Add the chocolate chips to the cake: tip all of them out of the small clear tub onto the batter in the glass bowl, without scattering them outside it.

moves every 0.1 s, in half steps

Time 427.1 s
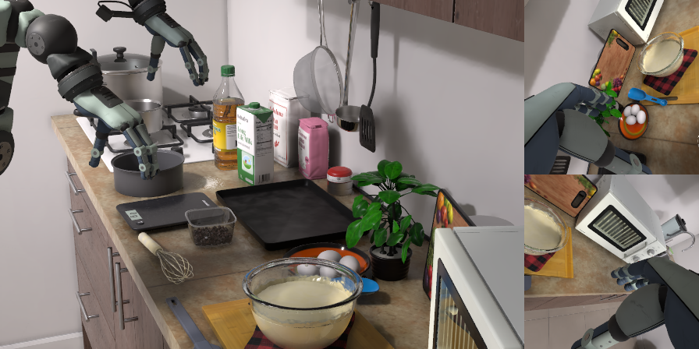C519 R454600546500600500591500459081t513490603i518589604m503590605r489590602e372551523 L463590640499600500409500542081t513510603i518411604m503411605r489410602e397542611

R496498498 L497498499
R490498492 L497512517497498499500t500497501i500503501m500504500r500504500e501500516
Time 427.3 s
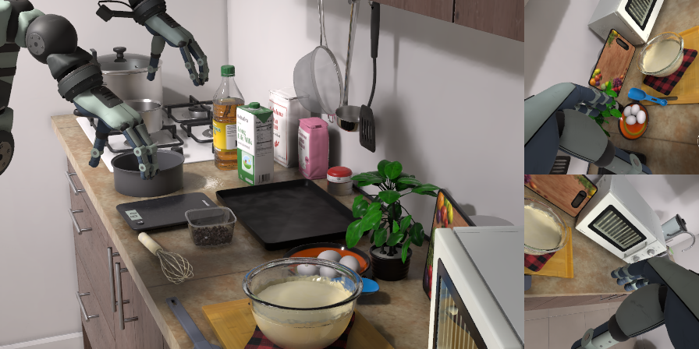C519 R453600546500600500591500459081t513490603i518589604m503590605r489590602e372551523 L463590641499600500409500542081t513510603i518411604m503411605r489410602e397542611

R482500480 L496534545493494500500t500493501i500507501m500507500r500507500e502500539
R469500468 L496552567488490500500t500490501i500510501m500510500r500510500e512504559
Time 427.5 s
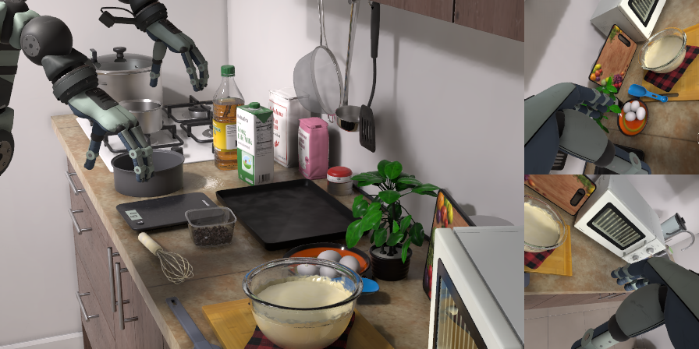C519 R452600544500600500591500459081t513490603i518589604m503590605r489590602e371550521 L463594645499600497408500540080t513507604i518415605m503414605r490414602e397542616

R458498454 L496560577487488502500t500489500i500510500m500511500r500510500e525512567
R452498445 L498564580487486502500t500490500i500510500m500511500r500511500
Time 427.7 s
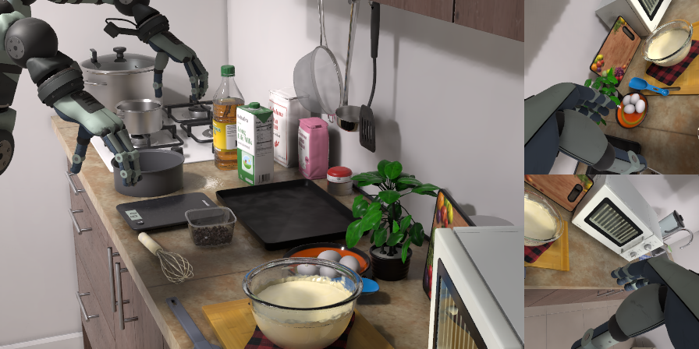C519 R447600538500600500591500459081t513490603i518589604m503590605r489590602e368548515 L463602655499600490406502535063t513498605i518423606m503423605r490422602e399543623

R450500442 L499566579486486500500t500490500i500510500m500511500r500511500
R457500449 L500568577486486500500t500489500i500511500m500511500r500511500
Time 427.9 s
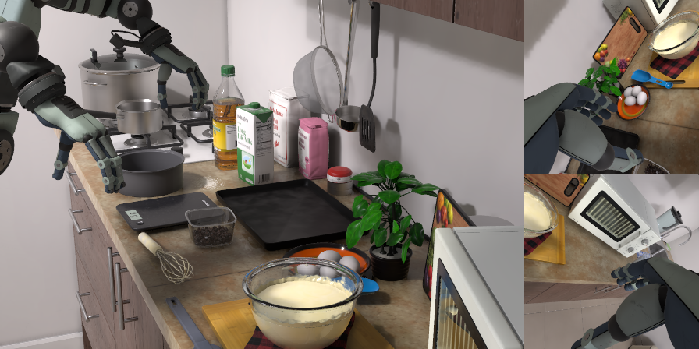C519 R443600534500600500591500459081t513490603i518589604m503590605r489590602e364547508 L463608661499599486405504531053t513494605i518428606m503428605r490428602e402546632

R468498461 L499570579484484501500t500488500i500511500m500511500r500511500
R480498480 L499570579482484502500t500499500i500501500m500501500r500505500
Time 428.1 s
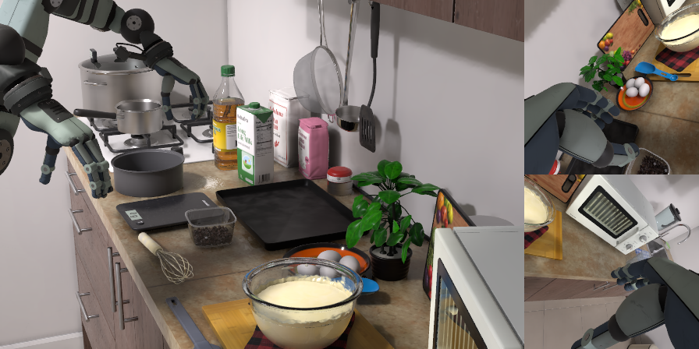C519 R439600528500600500591500459081t513490603i518589604m503590605r489590602e361547503 L464617672500598478403505523037t513486605i518437606m503436605r490436602e404549641

R491498494 L501572578482484502500t500492499i500504499m500503499r500505500
L503576574481482500500t500501500i500503500m500502500r500502500
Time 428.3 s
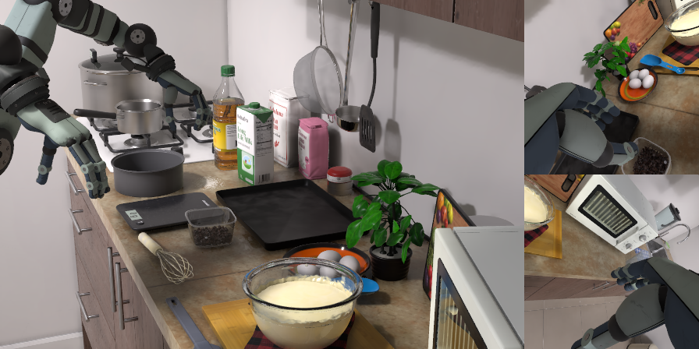C519 R439600528500600500591500459081t513490603i518589604m503590605r489590602e360546502 L464623678500596473402505519038t513486605i518436605m503435605r490437602e405555651

L503576570481480500500t500497500i500504500m500505500r500503500
L504578564479478502500t500494499i500503500m500501500
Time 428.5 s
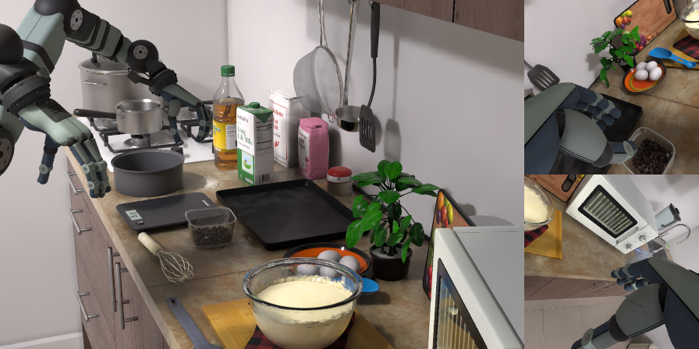C519 R439600529500600500591500459081t513490603i518589604m503590605r489590602e360546502 L465634688503593464401506509032t513484605i518439605m503439605r490439602e407563660

R495500496 L505580562477478501500t501481496i500509498m500504499
L506580553475476502500t500499500i500501500m500501500
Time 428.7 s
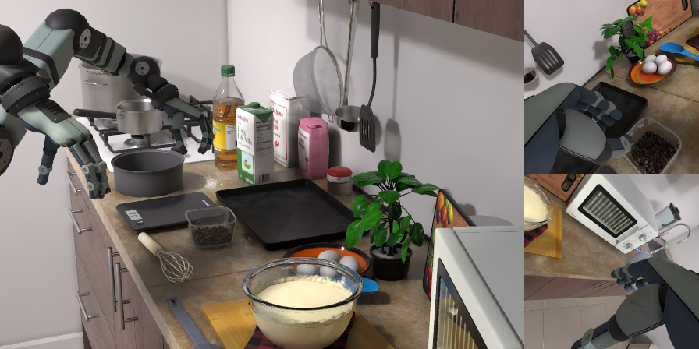C519 R439600528500600500591500459081t513490603i518589604m503590605r489590602e360546502 L466643694505590456400506500019t513473603i518444604m503440605r490440602e409573668

L508580545472476501500t500496500i500503500m500503500
L510576534474476500500t499508502i500496501m500500501
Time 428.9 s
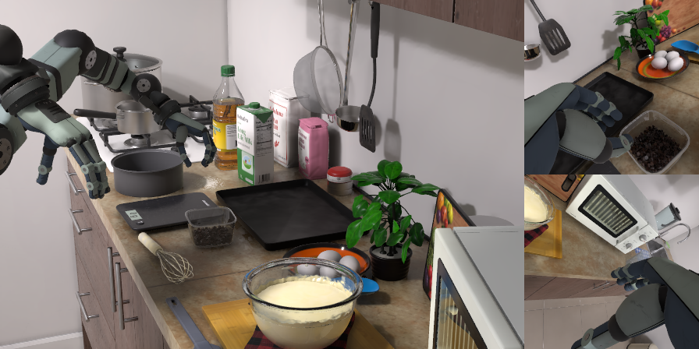C519 R439600528500600500591500459081t513490603i518589604m503590605r489590602e360546502 L467652699509584447401504490021t513475604i518444605m504441605r490440602e410584675

L510570522475476502500t500505501
L508558509477478501500m500499500
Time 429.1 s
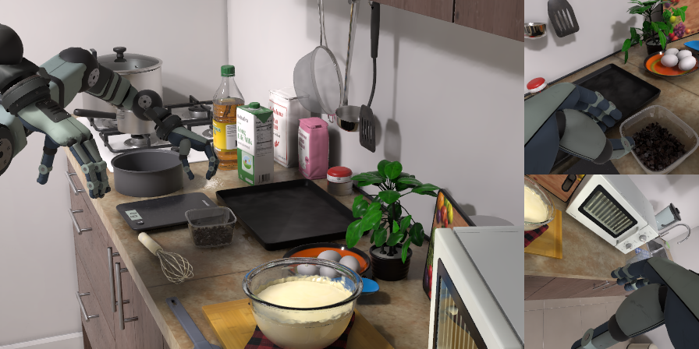C519 R439600529500600500591500459081t513490603i518589604m503590605r489590602e360546502 L469659701513579440402502481026t513479604i518441605m503441605r490440602e410593678

L509546499481480500500e506552513
L507528496488486500500e509534506
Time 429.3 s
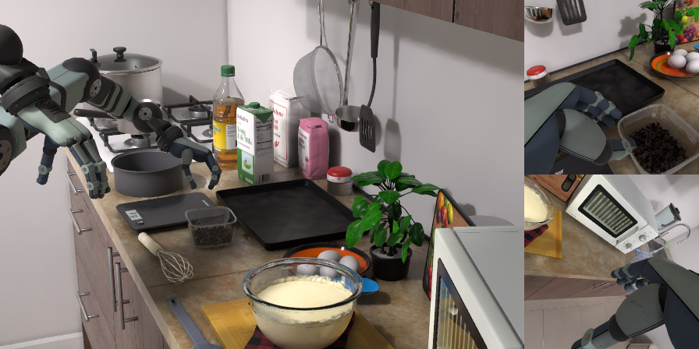C519 R439600528500600500591500459081t513490603i518589604m503590605r489590602e360547502 L470663700517575436403500474027t513480605i518441605m503441605r490440602e410599680

L501510497
hold
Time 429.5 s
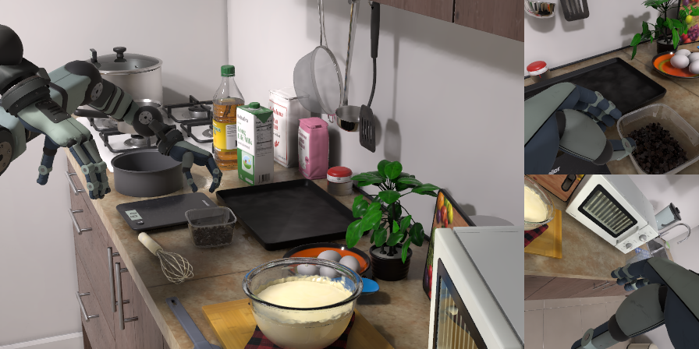C519 R439600528500600500591500459081t513490603i518589604m503590605r489590602e360547502 L470664700518575436404500473028t513480605i518441605m503440605r490440602e411600680

hold
hold
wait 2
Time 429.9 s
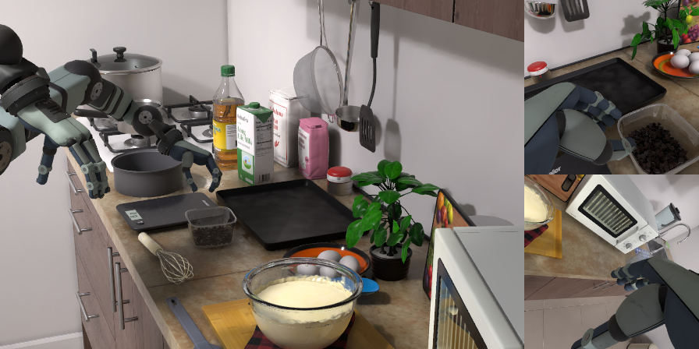C519 R439600528500600500591500459081t513490603i518589604m503590605r489590602e360547502 L470664700518575436404500473028t513480605i518441605m503440605r490440602e411600680

R495498496 L495496496
hold
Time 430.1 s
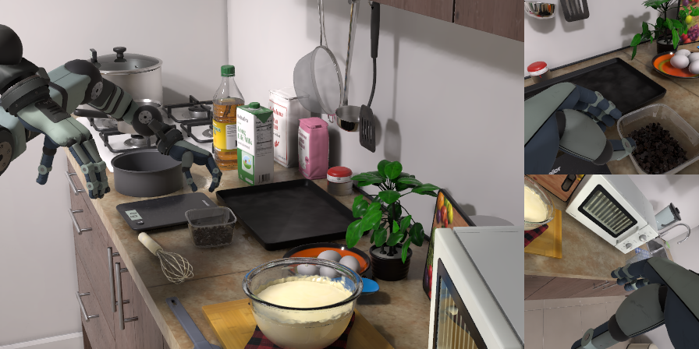C519 R439600528500600500591500459081t513490603i518589604m503590605r489590602e360547502 L470664700518575436404500473028t513480605i518441605m503440605r490440602e411600679

L495496496
hold
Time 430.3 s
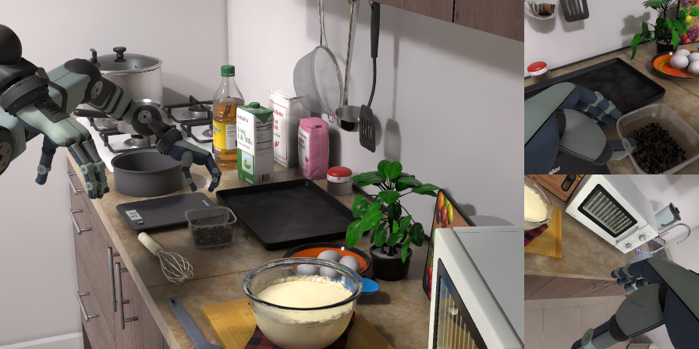C519 R439600528500600500591500459081t513490603i518589604m503590605r489590602e360547502 L470664700518575436404500473028t513480605i518441605m503440605r490440602e411599679

hold
L522500486
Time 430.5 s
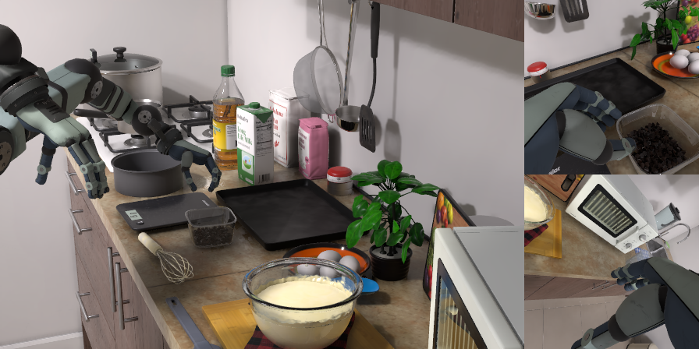C519 R439600528500600500591500459081t513490603i518589604m503590605r489590602e360547502 L470664700518575436404500473028t513480605i518441605m503440605r490440602e411599679

L548504471499502498500
L561516462
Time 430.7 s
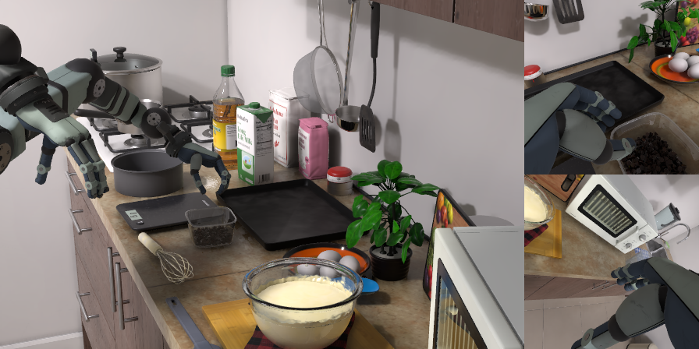C519 R439600528500600500591500459081t513490603i518589604m503590605r489590602e360547502 L477665696518574435403501474028t513480605i518441605m503440605r490440602e413599678

L560528461500502500500
L541544464
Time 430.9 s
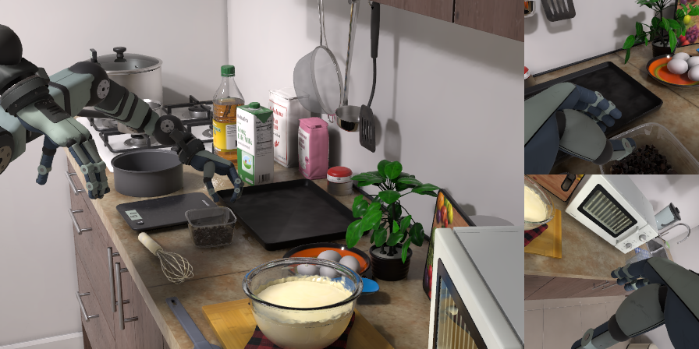C519 R439600528500600500591500459081t513490603i518589604m503590605r489590602e360547502 L482668693517574435403500475028t513480605i518441605m503440605r490440602e415600678

L519554471
L504548481
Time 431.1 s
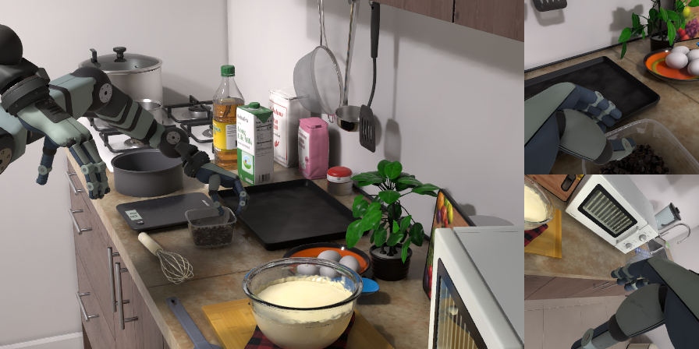C519 R439600528500600500591500459081t513490603i518589604m503590605r489590602e360547502 L485674690517574435403500475028t513480605i518441605m503440605r490440602e416603677

L498534489t500498500i500502500m500501500r500502500
L497524495t500494500i500505500m500505500r500505500
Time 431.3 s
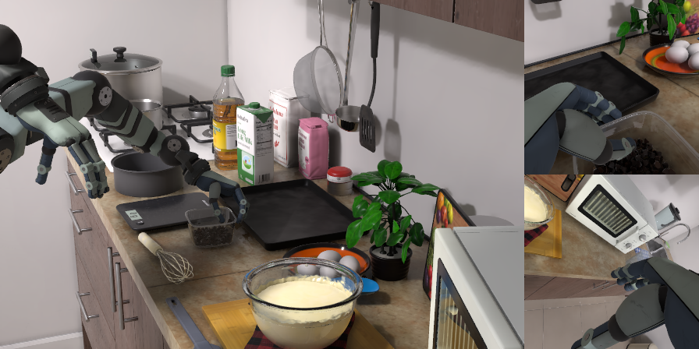C519 R439600528500600500591500459081t513490603i518589604m503590605r489590602e360547502 L485679689517574435403500475026t513480605i518442605m503441605r490441602e416605678

L498514497i500505500r500505500
L498506497t500495500i500506500m500505500r500505500
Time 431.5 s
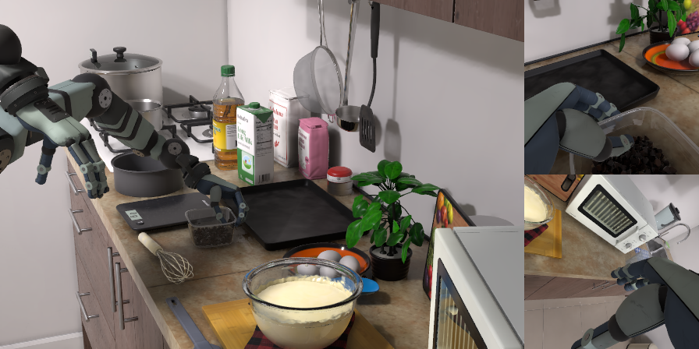C519 R439600528500600500591500459081t513490603i518589604m503590605r489590602e360547502 L485680688517574435403500475018t513475605i518445605m504445605r490445602e415606678

Lt500496500i500506500m500505500r500505500
Lt500496500i500506500m500505500r500505500
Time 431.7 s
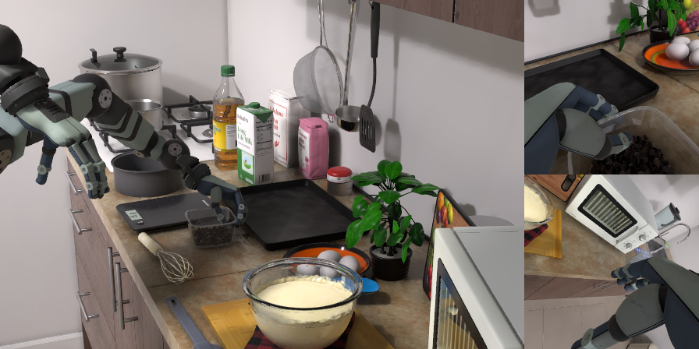C519 R439600528500600500591500459081t513490603i518589604m503590605r489590602e360547502 L486680688517574435403500475012t513473605i518449606m504448605r490448602e415606678

Lt500496500i500506500m500505500r500505500
Lt500495500i500506500m500505500r500505500
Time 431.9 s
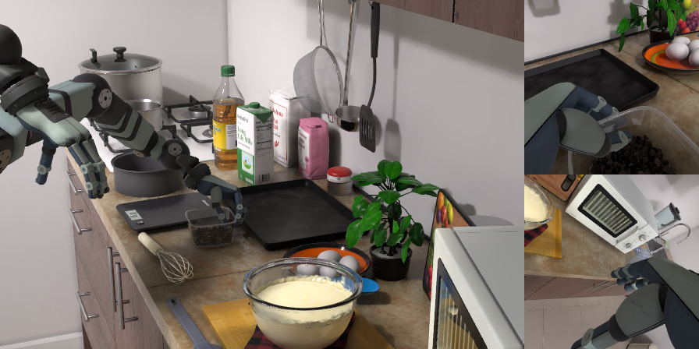C519 R439600528500600500591500459081t513490603i518589604m503590605r489590602e360547502 L485680688517574435403500475007t513471605i518452606m504451605r490451602e415606678

Lt500495500i500506500m500505500r500505500
Lt500495500i500505499m500505500r500505500
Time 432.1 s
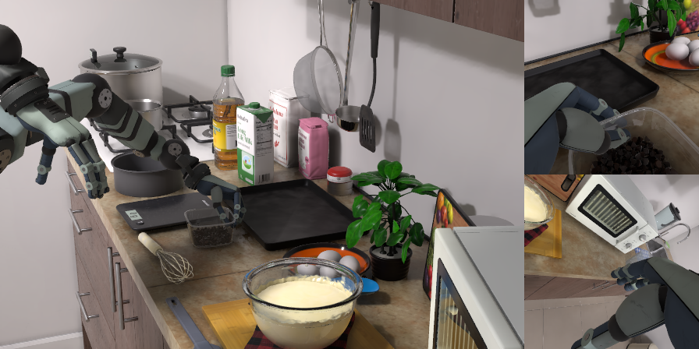C519 R439600528500600500591500459081t513490603i518589604m503590605r489590602e360547502 L485680688517574435403500475002t513468605i518455606m504454605r490454602e415606678

Lt500498500i500503499m500505500r500505500
Lt501489496i499508497m500502499r500506500
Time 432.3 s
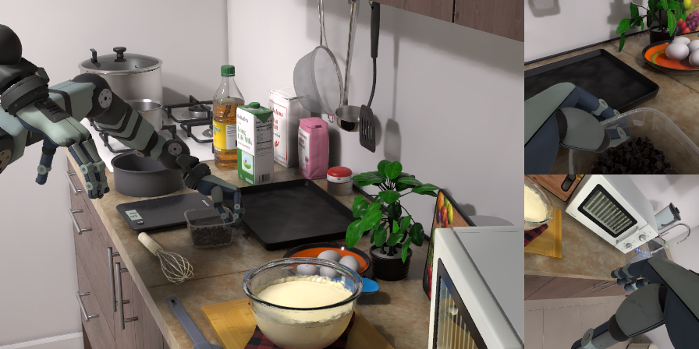C519 R439600528500600500591500459081t513490603i518589604m503590605r489590602e360547502 L485680688517574435403500475000t513468605i518455606m503456606r489457603e415606678

L496494498t502478490i499514494m500504497
L498476497t504470483i498519491m500506495r501505497
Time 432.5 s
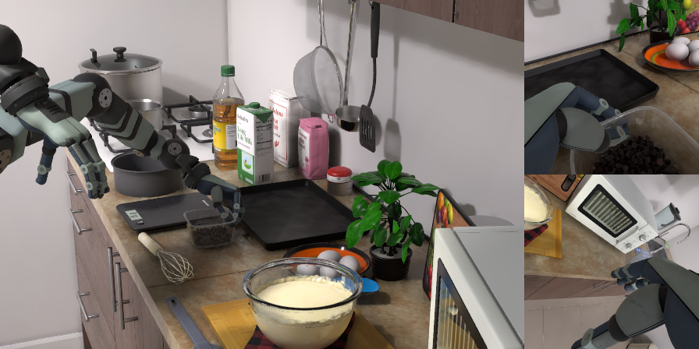C519 R439600528500600500591500459081t513490603i518589604m503590605r489590602e360547502 L485680688517574435403500475000t514467605i521457606m503457605r489458603e415606678

L498452494t503471484r501506497
L503426483i495517491m501505497
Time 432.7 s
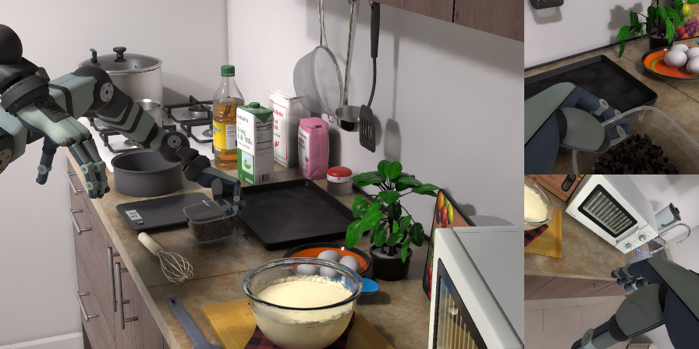C519 R439600528500600500591500459081t513490603i518589604m503590605r489590602e360547502 L486676688517574435403500475000t514466604i519456606m503457604r489459602e416602677

L509410470499502503500i497519491r501505498
L519408452499506503500i498519490
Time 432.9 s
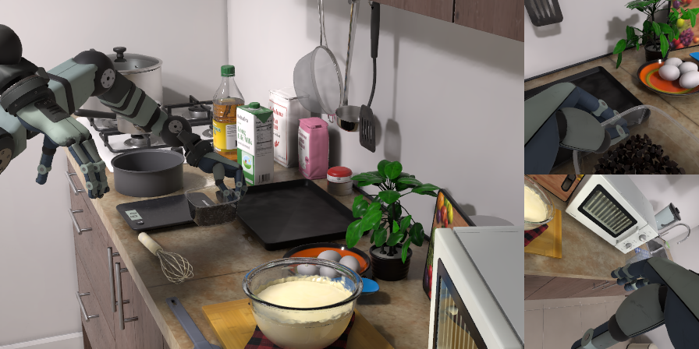C519 R439600528500600500591500459081t513490603i518589604m503590605r489590602e360547502 L488664684516575435403499476000t514466604i517456606m504457604r489460602e418594673

L526414438499510503500
L532426424499512503500
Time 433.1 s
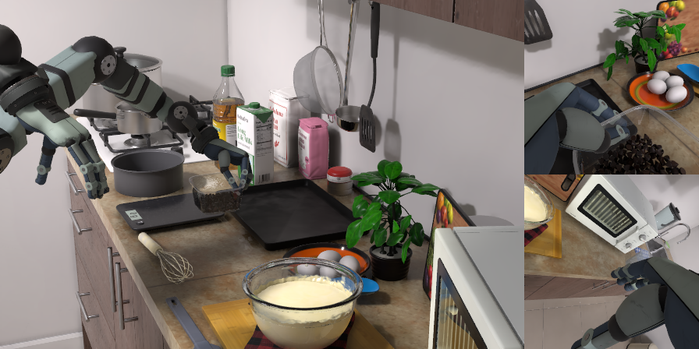C519 R439600528500600500591500459081t513490603i518589604m503590605r489590602e360547502 L491655676512575435402498480000t514466604i517456606m504457604r489460602e420586669

L534440418499512503500e526454449
L537448411503512501500
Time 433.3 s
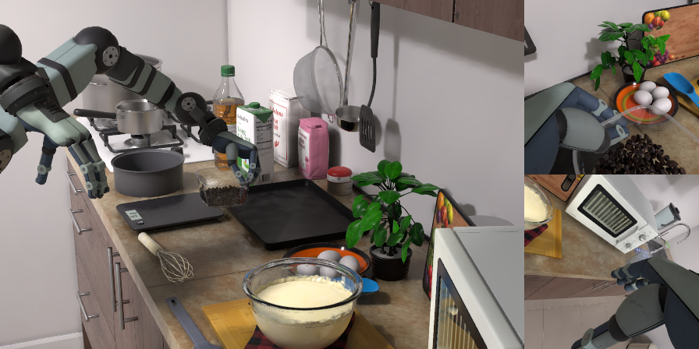C519 R439600528500600500591500459081t513490603i518589604m503590605r489590602e360546502 L495649667509575434401498484000t514466604i517456606m504457604r489460602e423581663

L541456406504512499500
L542460403512512500500
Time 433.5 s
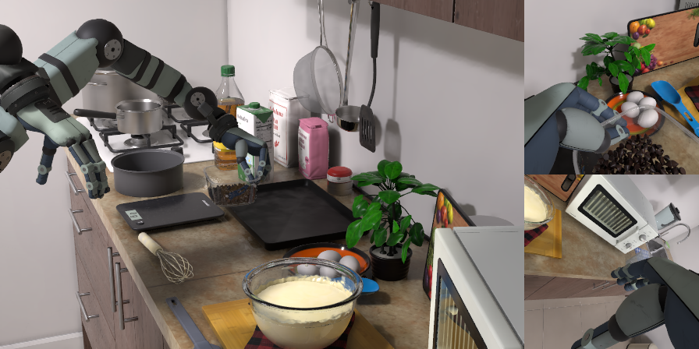C519 R439600528500600500591500459081t513490603i518589604m503590605r489590602e360546502 L500645657506576436401498488000t514466604i517456606m504457604r489460602e426576656

L542464400521512498500
L543468398528512496500
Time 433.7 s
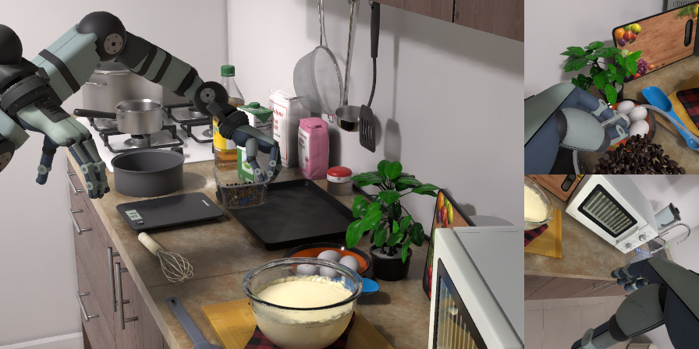C519 R439600528500600500591500459081t513490603i518589604m503590605r489590602e360546502 L505642647504582443400500493000t514466604i517456606m504457604r489460602e429571647

L543472398532510494500m500504498
L543476398532510494500
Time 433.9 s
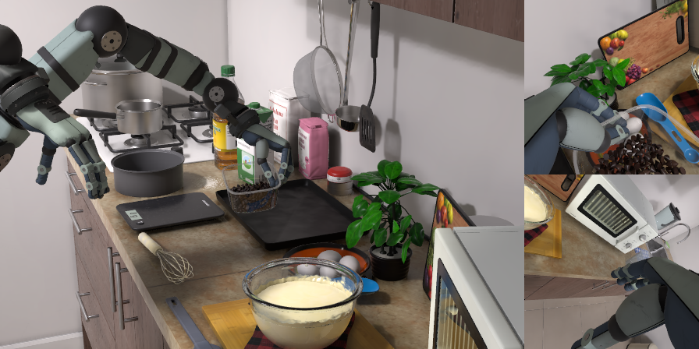C519 R439600528500600500591500459081t513490603i518589604m503590605r489590602e360546502 L510640636504588453400503497000t514466604i517456606m504457604r489460602e431567635

L543480398529510493500
L543486398526508492500
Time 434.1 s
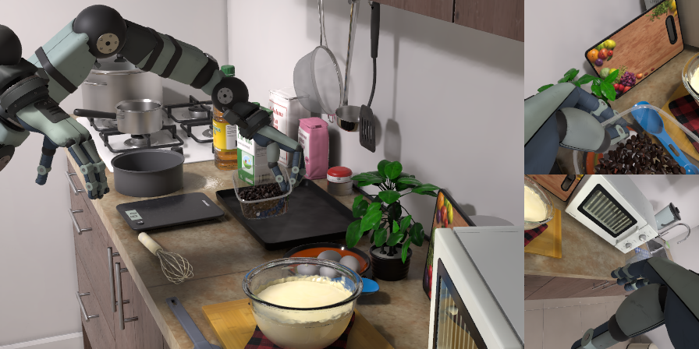C519 R439600528500600500591500459081t513490603i518589604m503590605r489590602e360546502 L515638625504593462400505501000t514466604i517456606m504457604r489460602e433565624

L543488398523506492500
L543488398522506493500
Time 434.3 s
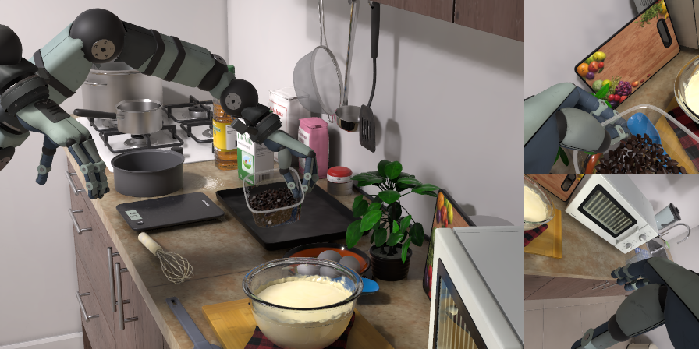C519 R439600528500600500591500459081t513490603i518589604m503590605r489590602e360546502 L520638615506595470400507504000t514466604i517456606m504457604r489460602e434565614

L542490396522506493500
L541494399523506492500t501472485m500503499r501504498
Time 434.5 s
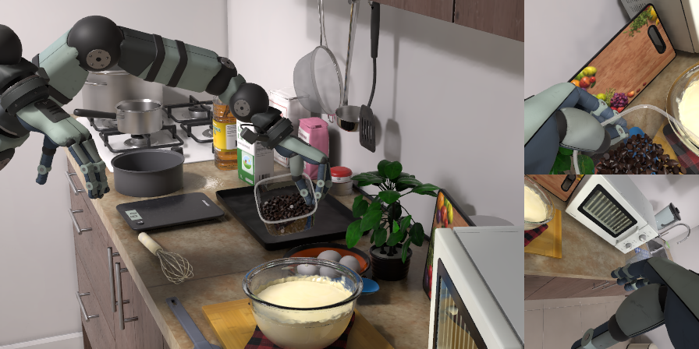C519 R439600528500600500591500459081t513490603i518589604m503590605r489590602e360546502 L524637606507597476401509506000t514466604i517456606m504457604r489460602e434567605

L541496402523504492500
L536496412522502493500
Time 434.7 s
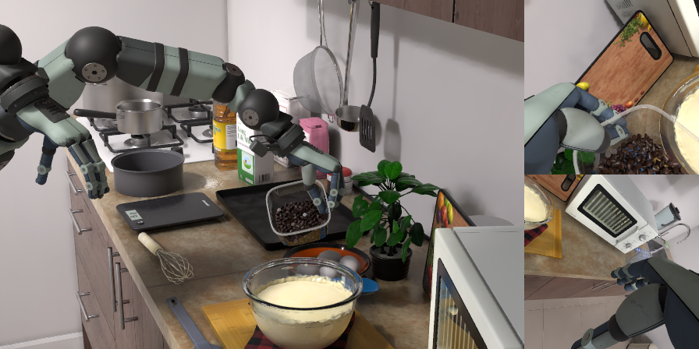C519 R439600528500600500591500459081t513490603i518589604m503590605r489590602e360546502 L530637593510599487401511509000t513466604i517456606m504457604r490460602e435570598

L528498429517502493500
L514498460511500495500
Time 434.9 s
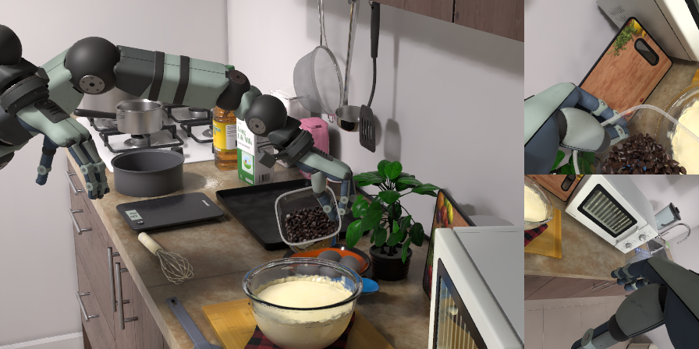C519 R439600528500600500591500459081t513490603i518589604m503590605r489590602e360546502 L534638587512599493401512511000t513466604i517456606m504457604r490460602e435573592

L501498487503500498500
hold
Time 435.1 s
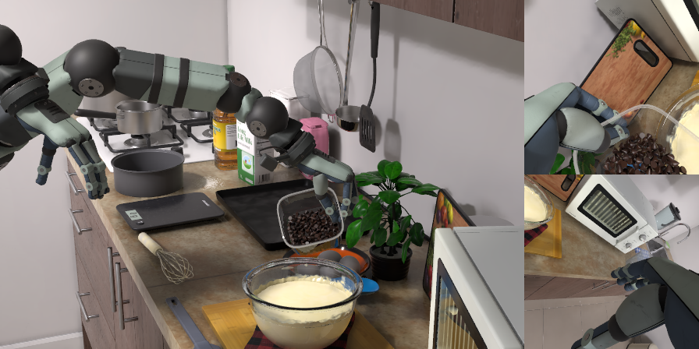C519 R439600528500600500591500459081t513490603i518589604m503590605r489590602e360546502 L534638586512599493401513510000t513466604i517456606m504457604r490460602e435574591

hold
hold
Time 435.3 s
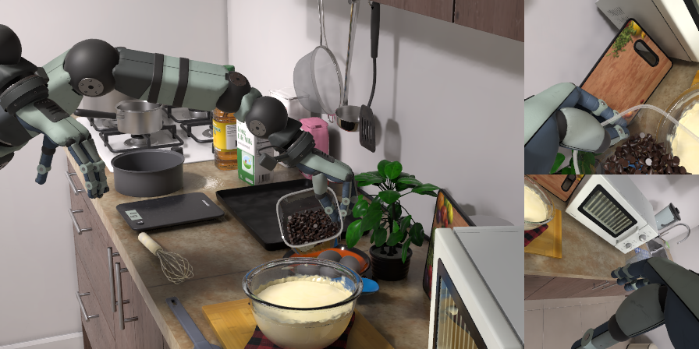C519 R439600528500600500591500459081t513490603i518589604m503590605r489590602e360546502 L534637587512599493401513511000t513466604i517456606m504457604r490460602e435574591

R496500498
hold
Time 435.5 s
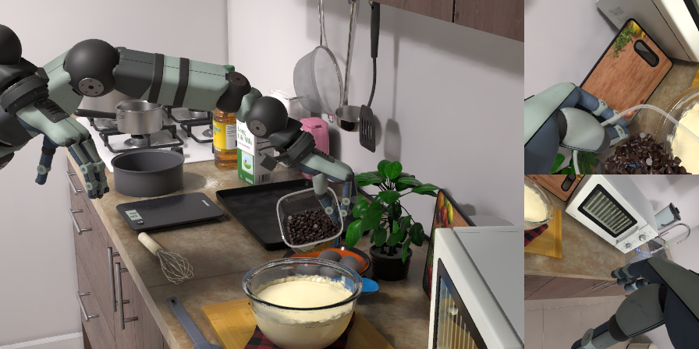C519 R439600528500600500591500459081t513490603i518589604m503590605r489590602e360546502 L534638587512599493401513511000t513466604i517456606m504457604r490460602e435574591

L496496498
hold
